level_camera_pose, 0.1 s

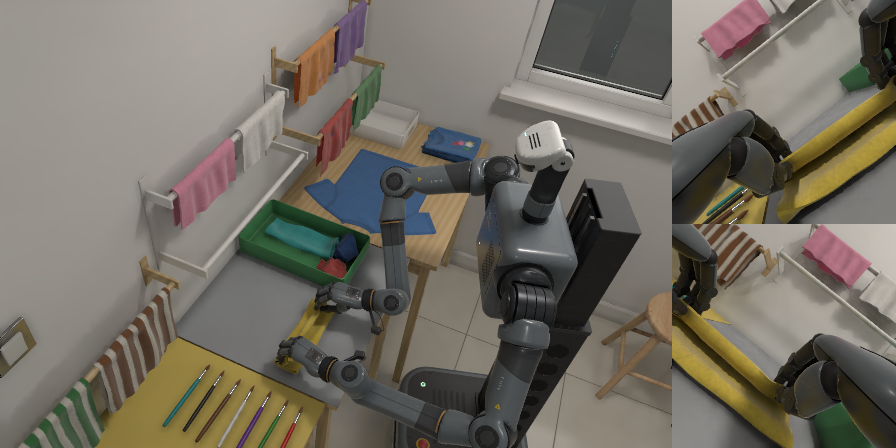R 45 1303 1022, -59 79 17, -76 -61 21, 0, tips 17 45 121, 25 60 126, 6 57 125, -13 51 121. L -38 1305 860, -52 78 33, 67 62 -41, 0, tips 19 -45 120, 25 -62 125, 6 -60 124, -13 -55 121. Base. Camera 1346, 5 68 73, 100 -7 0
R511826506441579517424439521000t500500500i500500500m500500500r500500500 L490826465448578533567562459000t500500500i500500500m500500500r500500500 B500500500

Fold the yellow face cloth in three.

R512825505442579517423439521000t500493501i500498498m500502499r499507500 L491826465449580532568561458000t500494498i499512496m500505498r500498500
